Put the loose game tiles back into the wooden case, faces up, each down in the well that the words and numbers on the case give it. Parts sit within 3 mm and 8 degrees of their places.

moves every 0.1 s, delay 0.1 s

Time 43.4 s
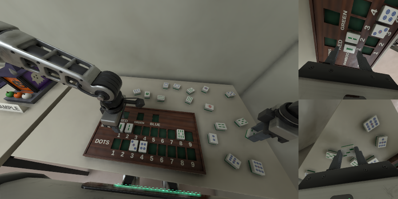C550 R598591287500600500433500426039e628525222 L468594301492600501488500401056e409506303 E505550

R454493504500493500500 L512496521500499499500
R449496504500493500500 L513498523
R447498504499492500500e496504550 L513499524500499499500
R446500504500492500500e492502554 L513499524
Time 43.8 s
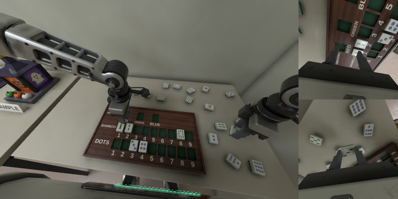C550 R579588289501600500442501419039e629527235 L474592310493600501489500401056e412506305 E505550

R446500504500492501500 L513500525500499499500
R446500504500493501500 L513500524500499499500e514501506
R446500504500493501500 L514500524500499498500
R446500504500492500500 L513500524
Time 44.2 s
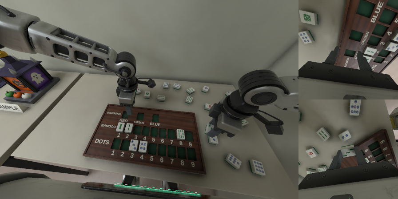C550 R555588291501600500451500413039e623528259 L479591320495600500491500400056e417507307 E505550

R446500505500492500500 L513500524
R446500505500492501500e455502550 L513500524501499499500
R446500504500492501500 L513500524
R446500504500492501500 L514500524500499499500
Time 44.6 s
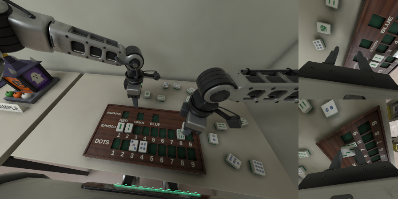C550 R529588293501600500464500407039e601529288 L486591332496600500492500400056e424509310 E505550

R446500504500493500500 L514500524500499499500
R446500504500493500500 L513501524500499498500
R445500504500492501500 L513501524
R447501504500492501500 L513502523500499499500
